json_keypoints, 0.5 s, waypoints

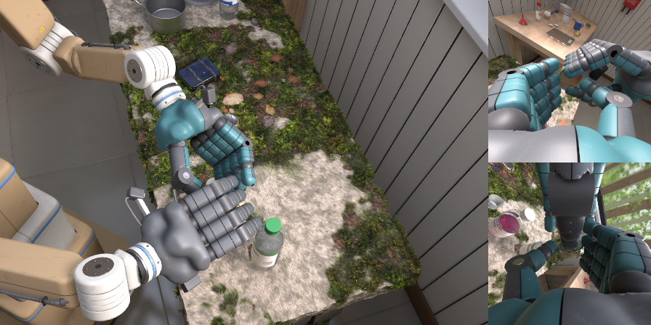R 631 139 309, 32 88 -34, 47 16 87, 45, tips 0 -37 180, 43 34 184, 14 34 184, -14 34 184, -43 34 184. L 600 171 320, 82 -44 -37, -32 -88 34, 38, tips 0 34 180, 43 -30 184, 14 -30 184, -14 -30 184, -43 -30 184. Camera 781 -204 1094, -19 49 -85, 89 45 7
{"right": {"points": [592.3, 33.3, 350.4, 615.8, 133.8, 281.0, 646.7, 144.4, 337.7], "thumb": [0.0, -37.1, 180.0], "index": [42.7, 34.1, 183.7], "middle": [14.2, 34.2, 183.7], "ring": [-14.2, 34.1, 183.7], "little": [-42.7, 34.1, 183.7]}, "left": {"points": [501.6, 223.7, 364.0, 591.1, 145.8, 330.0, 609.5, 197.0, 310.2], "thumb": [0.0, 33.9, 180.4], "index": [42.7, -29.9, 183.6], "middle": [14.2, -29.9, 183.6], "ring": [-14.2, -29.9, 183.6], "little": [-42.7, -29.9, 183.6]}}

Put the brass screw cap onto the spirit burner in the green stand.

{"right": {"points": [592.5, 33.4, 350.4, 619.5, 135.1, 287.4, 643.4, 143.3, 331.2], "thumb": [0.0, -26.9, 177.6], "index": [42.7, 29.3, 182.8], "middle": [14.2, 29.3, 182.9], "ring": [-14.2, 29.3, 182.8], "little": [-42.7, 29.3, 182.8]}, "left": {"points": [508.2, 219.6, 360.4, 597.8, 141.8, 326.5, 616.2, 193.1, 306.7], "thumb": [0.0, 33.4, 180.5], "index": [42.7, -30.0, 183.6], "middle": [14.2, -30.1, 183.6], "ring": [-14.2, -30.0, 183.6], "little": [-42.7, -30.0, 183.6]}}
